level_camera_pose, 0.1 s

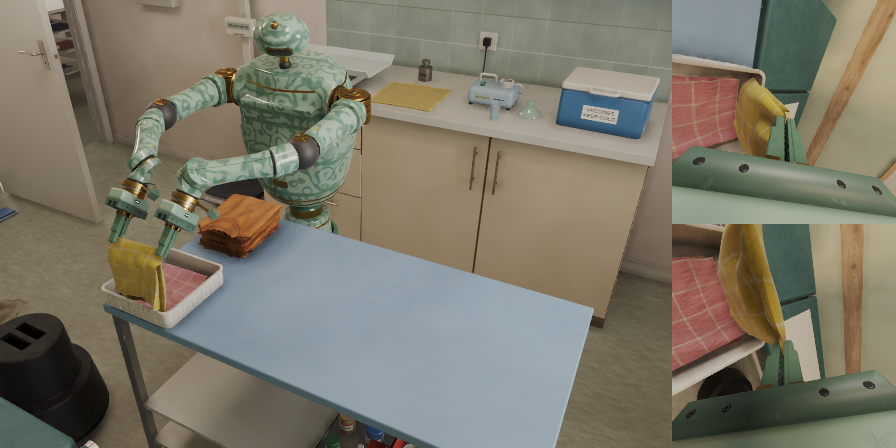R -580 813 1264, -30 69 -66, -32 -72 -61, 3. L -442 810 1195, -37 70 -61, -31 -72 -62, 2. Base. Camera 1001, -1 52 85, 100 2 0
R355703566470569434468428439003 L389702549463570439469428438002 B500500500

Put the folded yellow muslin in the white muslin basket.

R356703568471570435467428438000 L390702550463570439468429438000
